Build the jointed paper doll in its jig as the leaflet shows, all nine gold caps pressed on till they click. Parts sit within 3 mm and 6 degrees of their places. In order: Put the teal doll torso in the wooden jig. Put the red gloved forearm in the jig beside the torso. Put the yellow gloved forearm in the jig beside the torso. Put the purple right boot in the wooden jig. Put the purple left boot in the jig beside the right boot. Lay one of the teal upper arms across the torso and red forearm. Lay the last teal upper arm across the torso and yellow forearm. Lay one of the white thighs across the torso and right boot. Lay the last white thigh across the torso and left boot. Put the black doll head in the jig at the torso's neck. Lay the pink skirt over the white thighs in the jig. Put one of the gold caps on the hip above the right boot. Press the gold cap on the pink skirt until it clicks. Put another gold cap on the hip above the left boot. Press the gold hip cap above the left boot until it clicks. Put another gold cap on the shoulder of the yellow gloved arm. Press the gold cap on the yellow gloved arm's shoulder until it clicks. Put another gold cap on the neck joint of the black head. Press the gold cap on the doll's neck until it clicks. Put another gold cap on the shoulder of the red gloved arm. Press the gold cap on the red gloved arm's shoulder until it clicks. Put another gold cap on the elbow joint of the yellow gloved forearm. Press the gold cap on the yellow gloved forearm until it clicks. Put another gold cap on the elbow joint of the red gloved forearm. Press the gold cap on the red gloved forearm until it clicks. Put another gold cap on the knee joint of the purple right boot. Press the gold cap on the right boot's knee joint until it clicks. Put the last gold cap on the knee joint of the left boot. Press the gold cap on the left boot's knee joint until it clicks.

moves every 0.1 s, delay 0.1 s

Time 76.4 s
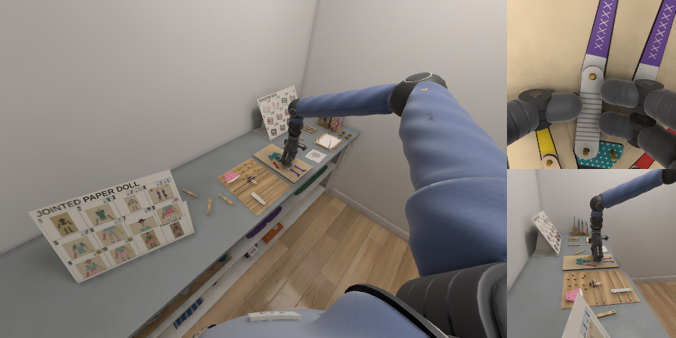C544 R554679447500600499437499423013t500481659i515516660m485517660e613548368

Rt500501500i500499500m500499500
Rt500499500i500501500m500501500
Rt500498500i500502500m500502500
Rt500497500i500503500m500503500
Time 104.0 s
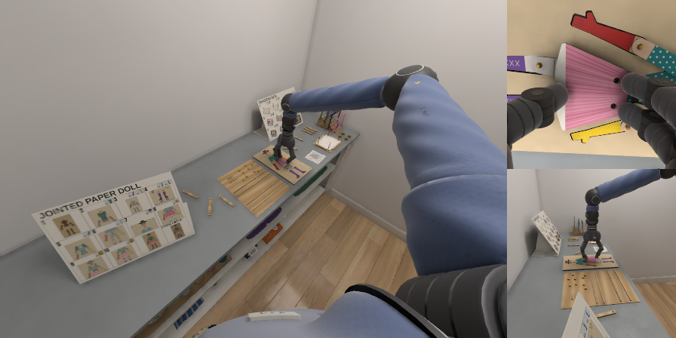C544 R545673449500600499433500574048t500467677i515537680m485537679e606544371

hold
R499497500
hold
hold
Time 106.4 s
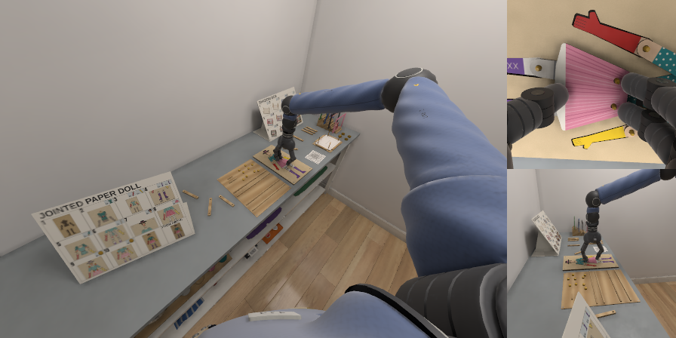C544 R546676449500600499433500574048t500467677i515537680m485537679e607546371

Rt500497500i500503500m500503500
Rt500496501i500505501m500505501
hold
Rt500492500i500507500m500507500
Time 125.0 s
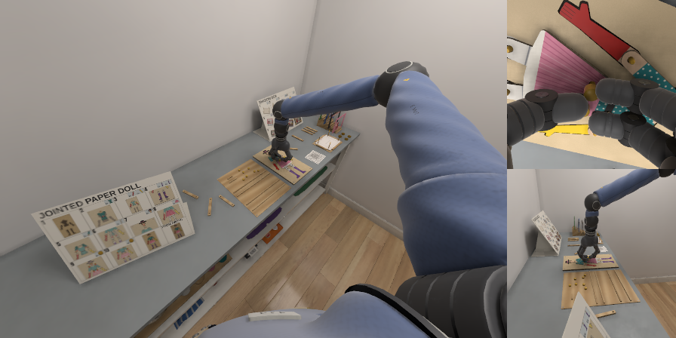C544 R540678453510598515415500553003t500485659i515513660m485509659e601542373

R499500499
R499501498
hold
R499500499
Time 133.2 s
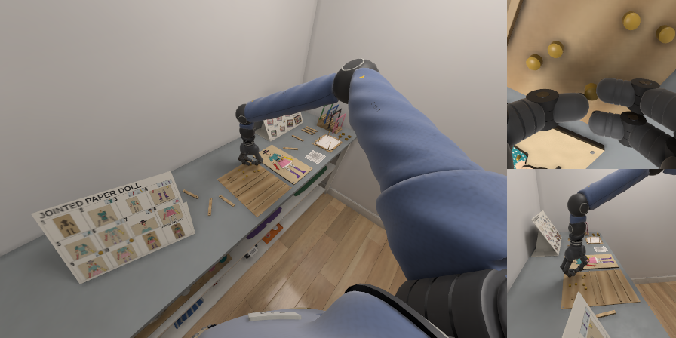C544 R496676444506598517405500530002t500486659i515513661m485509659e574541380

R543493535500476500500e525495494
R543496536500476500500e525506495
R543498536500476500500e524515496
R542503534500477500500e516512497
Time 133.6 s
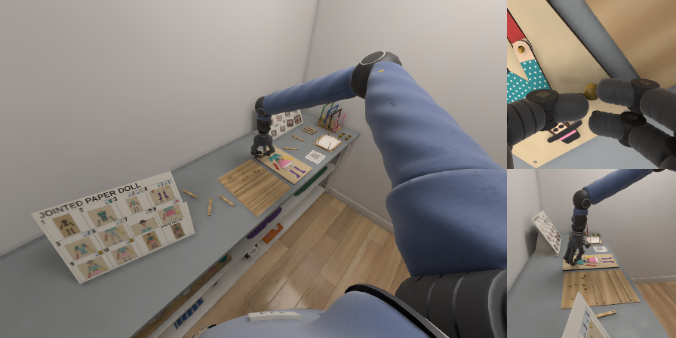C544 R514673460499598517400500495002t500486659i515513661m485509659e585538378

R537505531501478500500e510516499
R528506523501483500500e507520500
R518509513501491500500e502519501
R508506507
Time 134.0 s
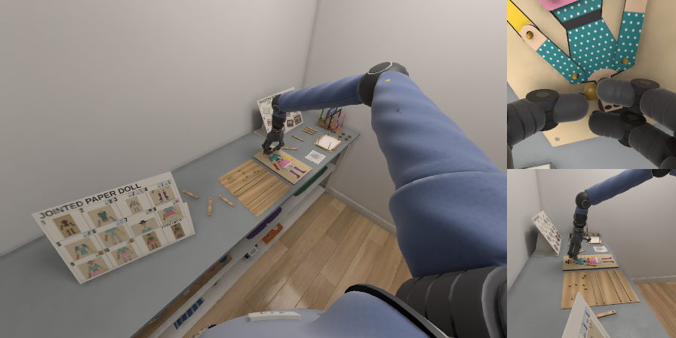C544 R532677474493599516407499463002t500486659i515513661m485509659e591545376

R502502501
hold
hold
hold
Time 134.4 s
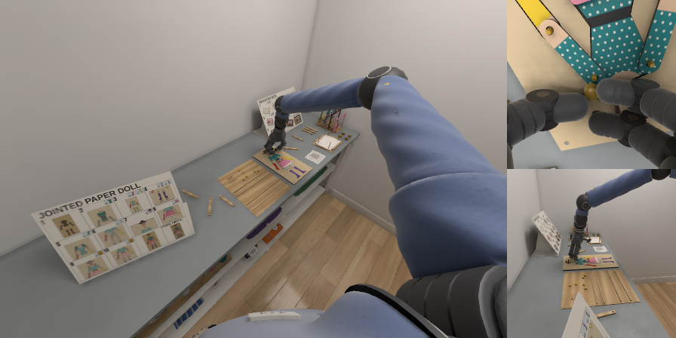C544 R533678475493598516408500461002t500486659i515513661m485509659e592546376

R500499498
R500499496
R500499494
R500498494
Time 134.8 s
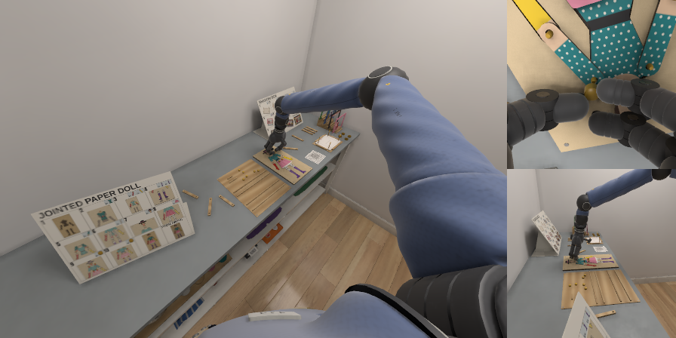C544 R533678474493598516408500462002t500486659i515513661m485509659e592546376

R500499495
R500500498
R500501499
R500501499
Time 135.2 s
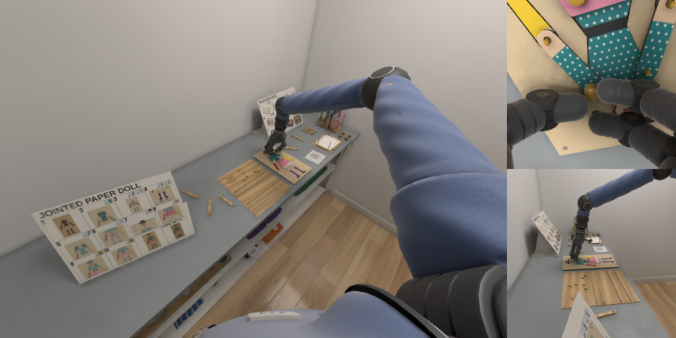C544 R533679473493598517408500462002t500486659i515513661m485509659e593546376

hold
R499499498
R499499498
hold
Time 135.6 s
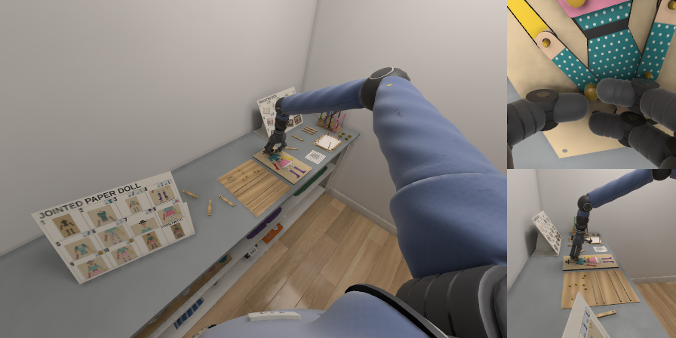C544 R533679473493598516408500462002t500486659i515513661m485509659e593547376

hold
Rt500502499
Rt500501500i500498499
Rt500499500i500501500
Rt500498500i500502500m500502500
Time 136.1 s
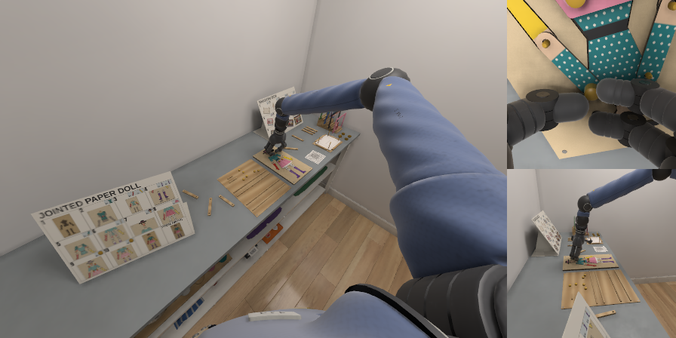C544 R533679473493598516408500462003t500486659i515513661m485509659e593547376

Rt500497500i500504500m500504500
Rt500494500i500506500m500509500
Rt500496500i500504500
Rm500506501
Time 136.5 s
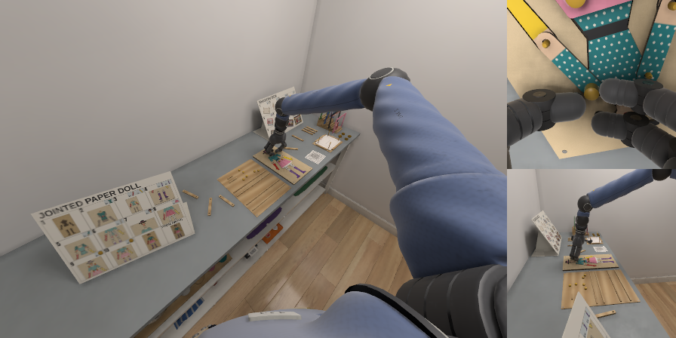C544 R533679473493598516408500462012t500481659i515518661m485514659e593547376

hold
hold
Ri500500499
R499496499
R499493499
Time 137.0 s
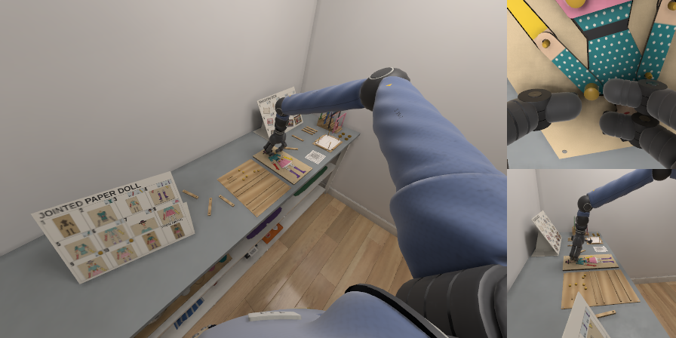C544 R533679473493598516408500462016t500480659i515519660m485518660e593546376

R500492499
R500493500
R501495502
R503497505
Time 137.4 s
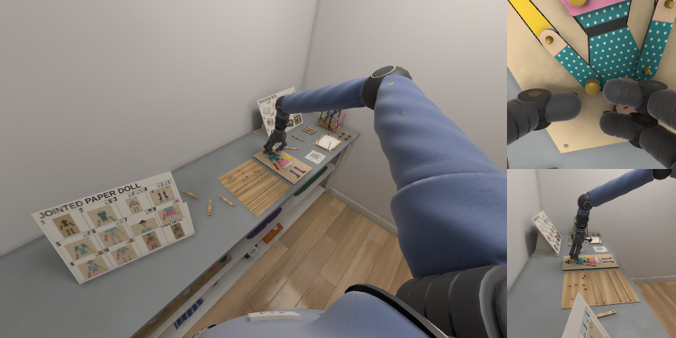C544 R533677473493598517408500462016t500480659i515519660m485518660e594545376

R504498507
R503498507
R502499505
R501500502
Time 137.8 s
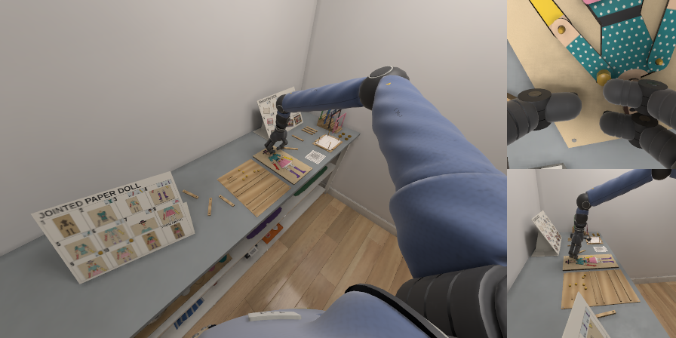C544 R535677476493598516408500462016t500480659i515519660m485518660e592546376

R501501501
R500502500
R499502499
R499503498
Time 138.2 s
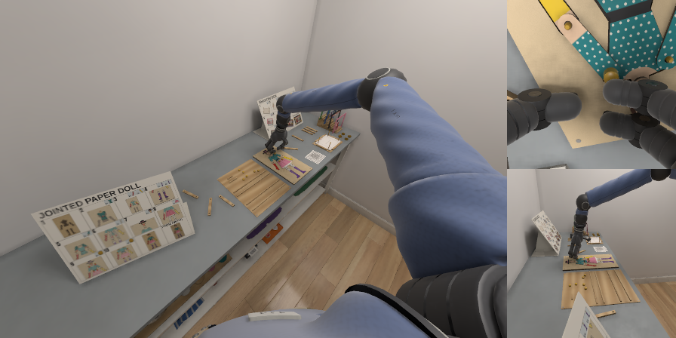C544 R536678478493598516408500462016t500480659i515518659m485518660e591547377

R500504498i500501502
R500505499
R500505499
Ri500502504
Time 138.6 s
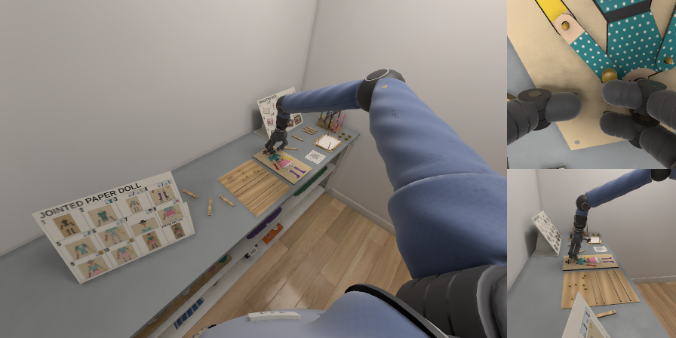C544 R536679478493598516408500462015t500480659i515517658m485518660e591548377

Ri500503505
hold
Ri500504506
R501499499
R501492499
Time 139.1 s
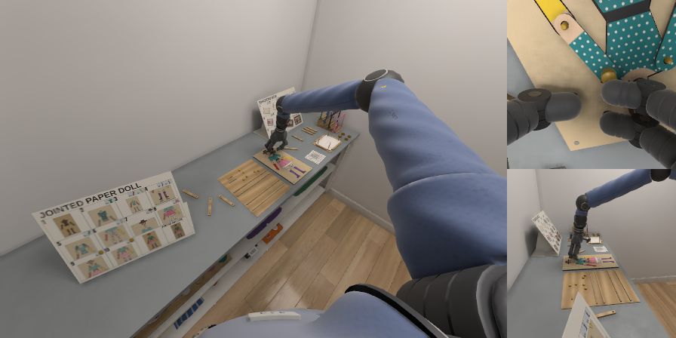C544 R535679478493598516408499462015t500480659i515517658m485518660e591548377

R500489499i500505505
R498488498
R493489490500499500500i500499498
R485493480500497500500i500497496e499494500
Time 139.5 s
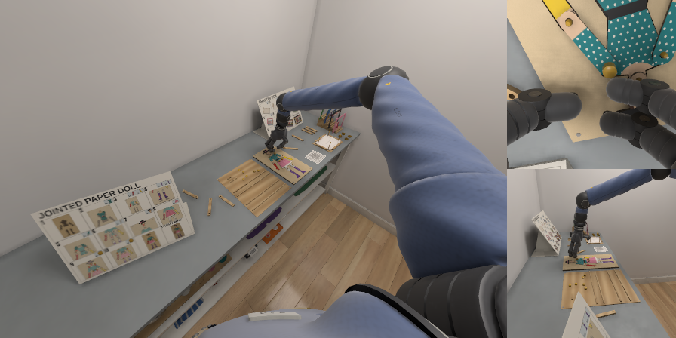C544 R535675477493598516408500461017t500480659i515522664m485518660e592546376

R475497469500494499500
R467497460500491500500
R463498455500490500500
R463499454500489500500
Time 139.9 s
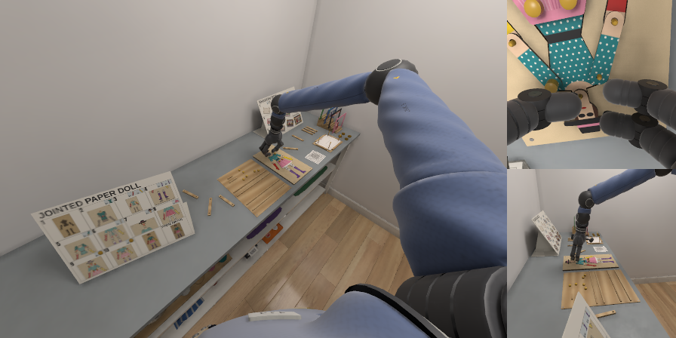C544 R522674461492598516413501451016t500480659i515518660m485518660e595541375

R461501454499489500500e496498501
R461501455499489500500e493498502
R464503458499490500500e490499503
R468505462499491501500e491502503
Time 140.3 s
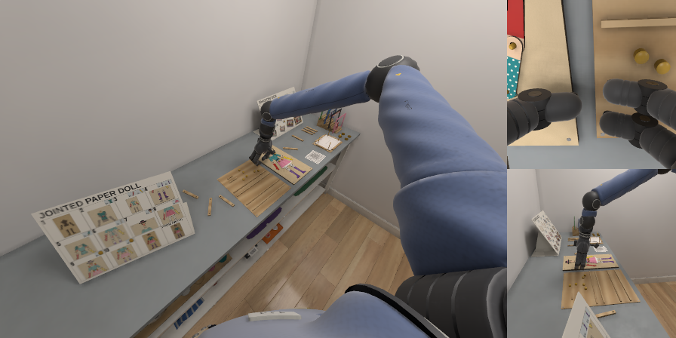C544 R507675444490598515421501439016t500480659i515518660m485518660e594539375

R476506471499493501500
R486507481
R493505490
R497502496
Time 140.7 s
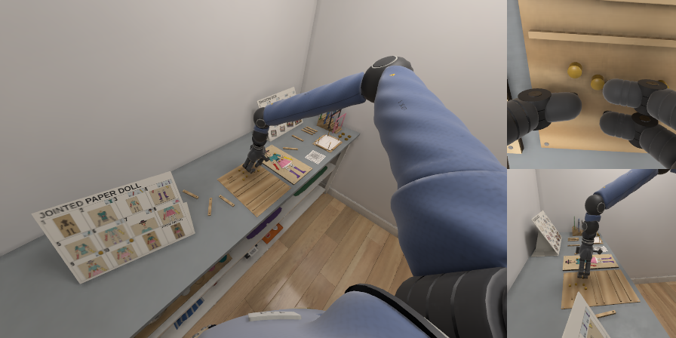C544 R498679433488598513426500433016t500480659i515518660m485518660e591540376

R499499499500499500500
hold
hold
R499501499
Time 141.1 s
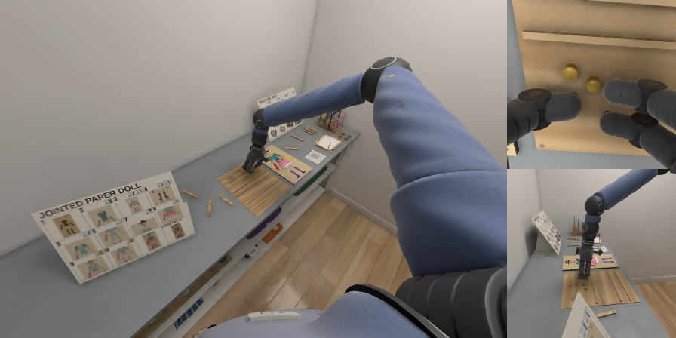C544 R498679433488598513427500432016t500480659i515518660m485518660e591540376

R498504499
R498506499
R499506499
R500504499
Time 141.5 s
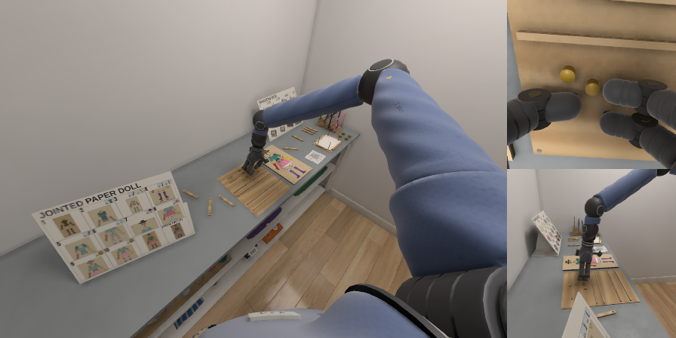C544 R498682433488598513427500432016t500480659i515518660m485518660e590542377

hold
hold
hold
Rt500505499i500495500m500495500
hold
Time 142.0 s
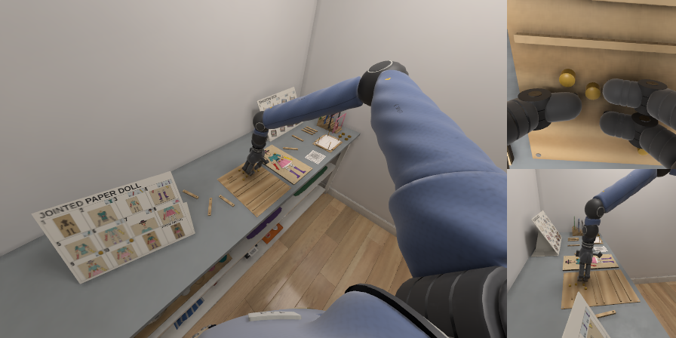C544 R498682433488598513427500432016t500480659i515518660m485518660e590543377

Ri500495500m500495500
Rt500503500i500495500m500495500
Rt500503500i500495500m500495500
Rt500498500i500499500m500495500
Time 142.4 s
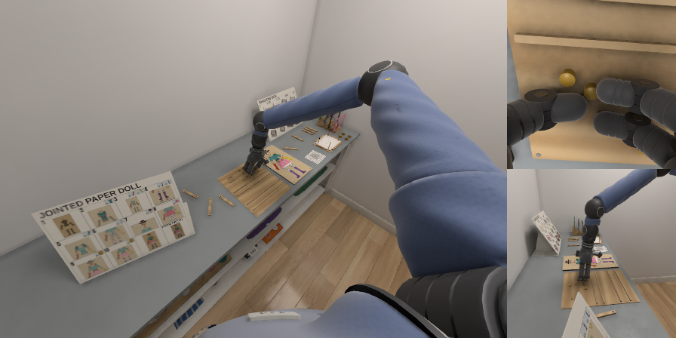C544 R498682433488598513427500432005t500485659i515513660m485512660e590543377

Rt500500499i500499499m500500499
Rt500502498i500498498m500500499
R499498499t500504499i500497499m500500499
R499495499
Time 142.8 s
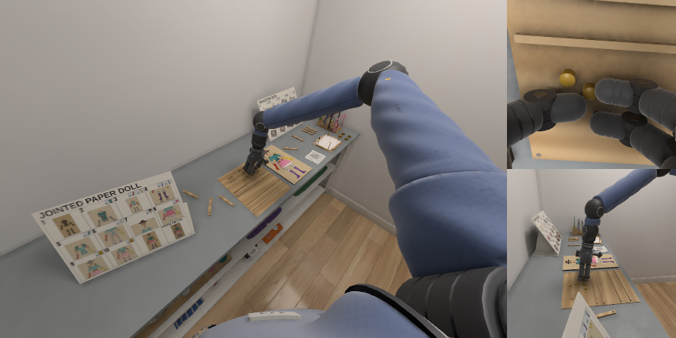C544 R498682433488598513427500432004t500485658i515512660m485510659e590543377

R501490501500501500500t500503499m500499500
R505484507i500496498
R510481516500502500500
R517483528500504500500e501494499
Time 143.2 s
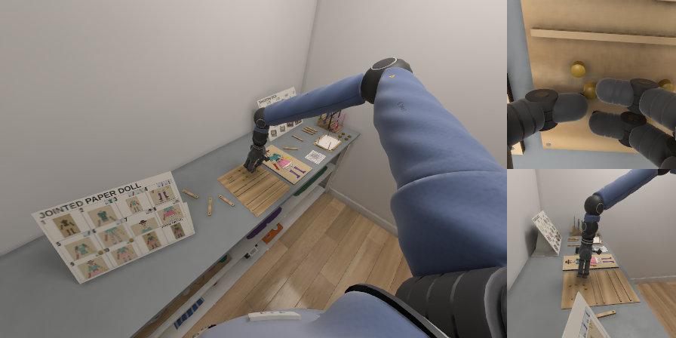C544 R499677436488598513426500433003t500486659i515513661m485509659e591541376

R523487538500505499500e499498500
R526491542500505499500e497502501
R527495543500506500500i500495498m500499500e495505502
R526498543501506500500
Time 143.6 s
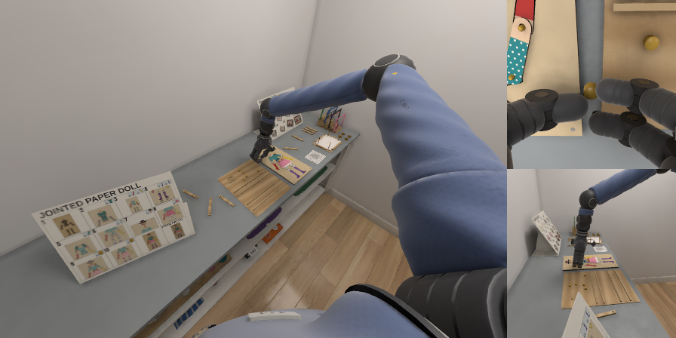C544 R510673452489599513421500439003t500486659i515513661m485509659e592539376

R526501542501505499500
R524505538501505499500
R520507531501504500500
R513509519501502500500
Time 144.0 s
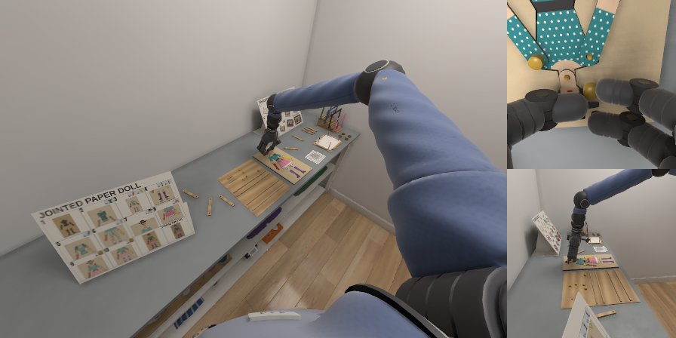C544 R522675472490599514416499445002t500485659i515512661m485508659e587544377

R506507510
R501504502
hold
R500498498501501500500
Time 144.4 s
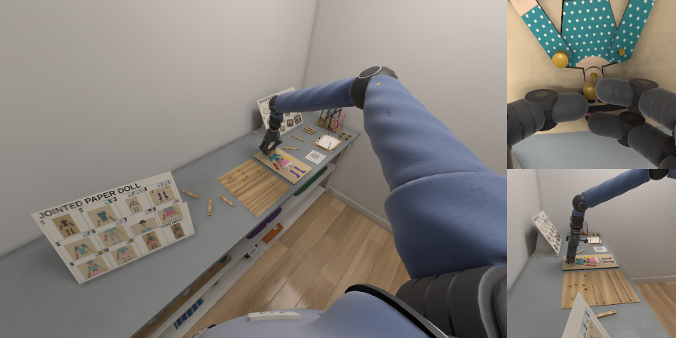C544 R524678474490599514416500446002t500485659i515512661m485508659e586546378

hold
hold
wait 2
R498498499
hold
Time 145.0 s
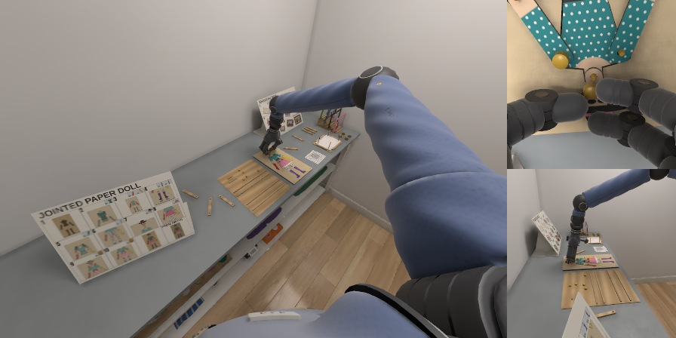C544 R524678474490598515416500446002t500485659i515512661m485508659e586546378

hold
hold
R500498497
R501498495
R502498494
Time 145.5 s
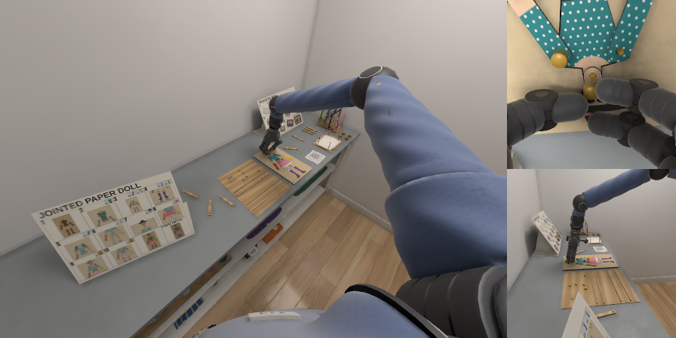C544 R524678474490598515416500446002t500485659i515512661m485508659e587546378

R502499494
R501500495
R500500497
R500500499
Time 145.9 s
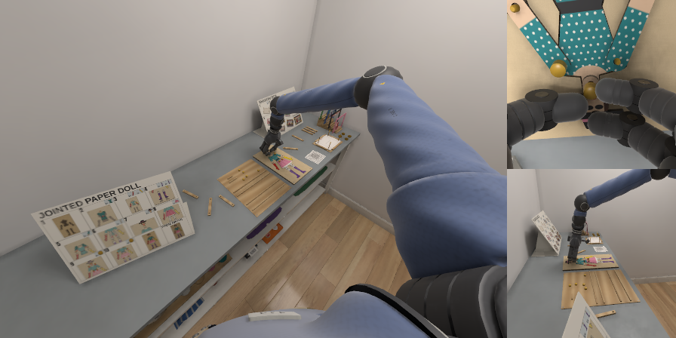C544 R525678472490598515416500446002t500485659i515512661m485508659e589546377

R499501499
hold
R499500499
R500499499
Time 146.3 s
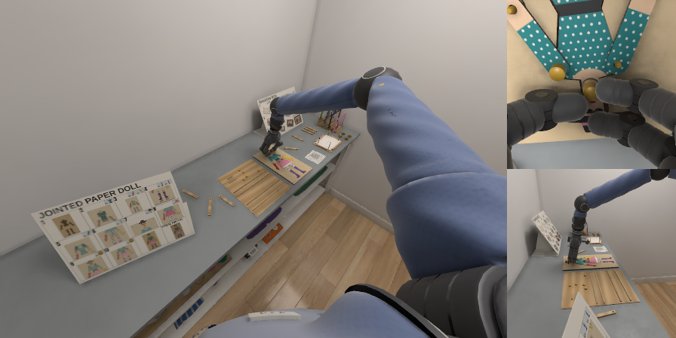C544 R525679472490598515416500446002t500485659i515512661m485508659e589547377

hold
hold
hold
Rt500501500i500497499
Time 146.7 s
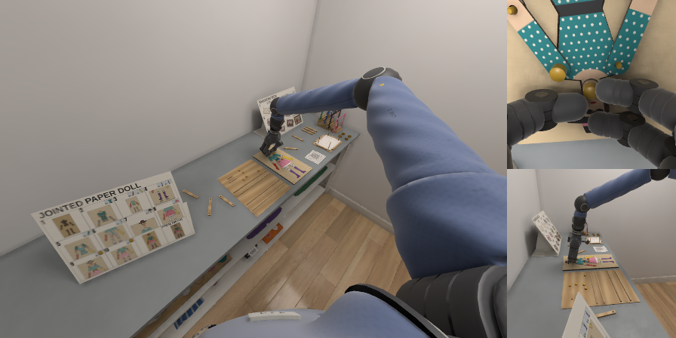C544 R525679472490598515416500446002t500485659i515512661m485508659e589547377

Rt500499500i500499500
Rt500498500i500502500m500502500
Rt500497500i500503500m500503500
Rt500496500i500505500m500505500
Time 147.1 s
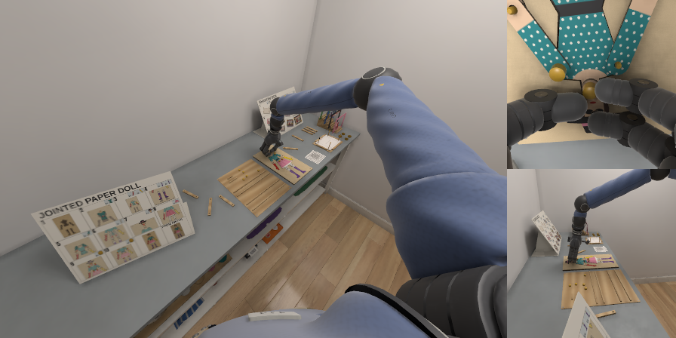C544 R525679472490598515416500446003t500484659i515512661m485508659e589547377

Rt500496500i500506500m500509501
hold
Ri500502499
hold
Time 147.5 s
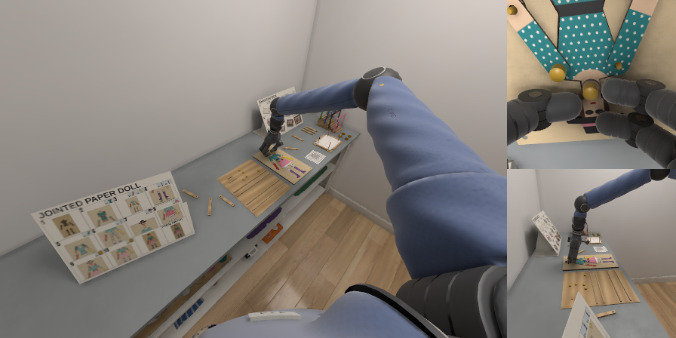C544 R525679472490598515416500446016t500480659i515519661m485517660e589547377

hold
R499497499
R499494499e493499502
R499492499
R499492499
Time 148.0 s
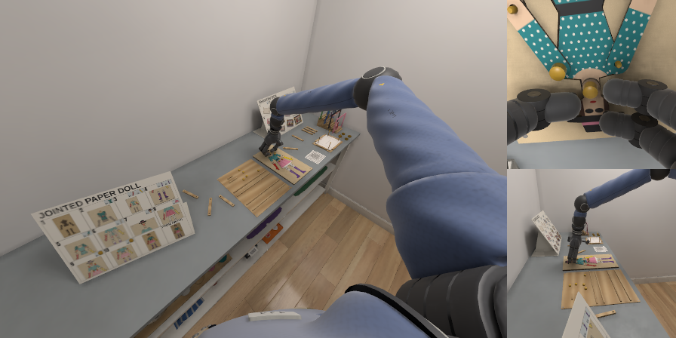C544 R525679472490598515416500446016t500480659i515518660m485518660e588546377

R501495501
R502496505e494509502
R502498507e495513502
R503499507e495516502
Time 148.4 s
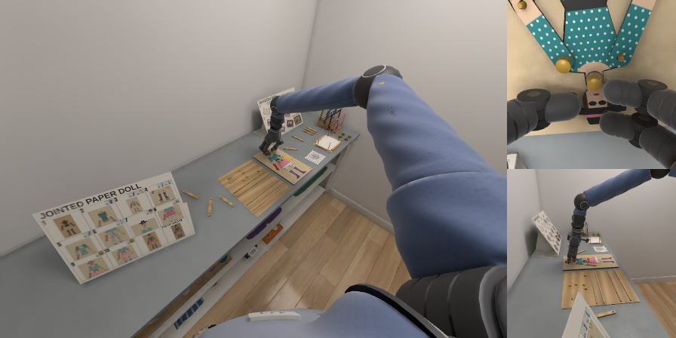C544 R525677474490598515416500446016t500480659i515518660m485518660e588546378

R503499506
R502500503
R500501501
R499502499
